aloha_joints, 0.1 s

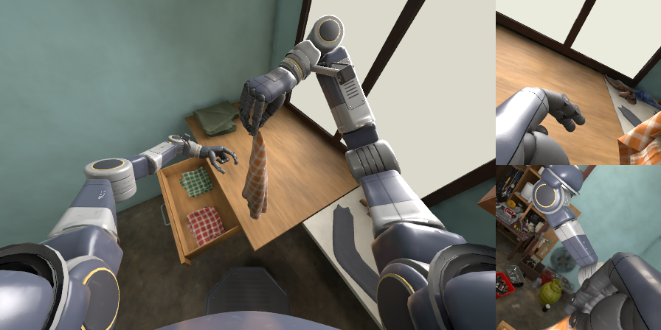R joints 15 78 -39 68 121 -109 -56, 417 -13 1251, -25 35 -90, -54 72 43, 0, tips 11 42 123, 21 48 125, 4 47 125, -13 47 122, -27 49 109. L joints 23 67 -107 25 -12 82 138, 540 81 948, -64 -66 -41, -72 70 -1, 56, tips 15 -11 124, 23 -82 125, 6 -83 126, -10 -40 66, -21 -39 60. Torso joints 653. Base. Head 0 52. Camera 110 1 1507, 61 0 -79, 0 -100 0
[0.403, 1.169, -1.867, 0.431, -0.206, 1.433, 2.404, 0.59, 0.015, -0.011, 0.124, 0.023, -0.082, 0.125, 0.006, -0.083, 0.126, -0.010, -0.040, 0.066, -0.021, -0.039, 0.060, 0.265, 1.357, -0.687, 1.188, 2.120, -1.894, -0.982, 0.00, 0.011, 0.042, 0.123, 0.021, 0.048, 0.125, 0.004, 0.047, 0.125, -0.013, 0.047, 0.122, -0.027, 0.049, 0.109, 0.653, 0.000, 0.000, 0.000, 0.001, 0.906]

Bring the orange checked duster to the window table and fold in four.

[0.356, 1.166, -1.871, 0.395, -0.216, 1.471, 2.383, 0.59, 0.015, -0.010, 0.124, 0.023, -0.082, 0.125, 0.006, -0.083, 0.126, -0.010, -0.040, 0.067, -0.021, -0.040, 0.059, 0.257, 1.382, -0.736, 1.179, 2.161, -1.907, -1.012, 0.00, 0.020, 0.078, 0.104, 0.018, 0.027, 0.114, 0.005, 0.036, 0.119, -0.013, 0.047, 0.122, -0.027, 0.049, 0.109, 0.654, 0.000, 0.000, 0.000, 0.002, 0.906]
